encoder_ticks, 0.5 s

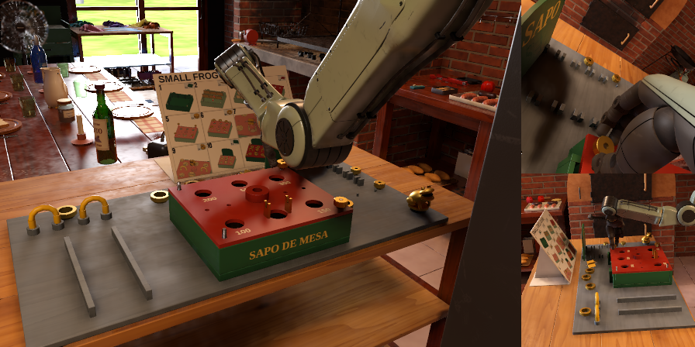R joints -7 34 70 -38 -106 88, 694 -47 116, 0 0 -100, -1 -100 0, 22, tips 18 34 149, 31 75 149, 8 75 150, -13 51 68. Torso joints 830. Base. Camera -285 308 522, 88 -27 -39, -28 -96 3
1965,2437,2842,1611,843,3046,22,18,34,149,31,75,149,8,75,150,-13,51,68,830,0,0,2048

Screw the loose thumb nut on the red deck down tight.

2012,2292,3083,1737,1064,2556,30,19,30,149,31,79,149,8,79,150,-13,50,68,830,0,0,2048
